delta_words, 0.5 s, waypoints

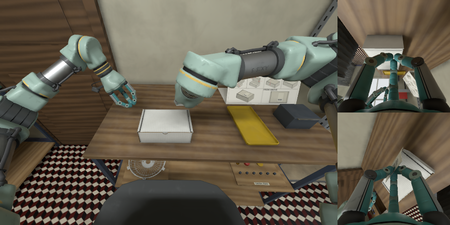R 63 277 387, 1 73 69, -1 69 -73, 0, tips 0 -9 147, 6 3 146, -5 3 146. L -166 331 433, 42 91 0, -45 21 87, 4, tips 0 10 147, 9 -5 147, -9 -5 147. Base. Head 1 42. Camera 473, 0 67 74, 100 0 0

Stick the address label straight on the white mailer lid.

R left 61 up 2 away 3 tipnear 1 open 1t500510494i487493492m513493491 L right 0 tipaway 0 open 1i500499501m500500500 B500500500
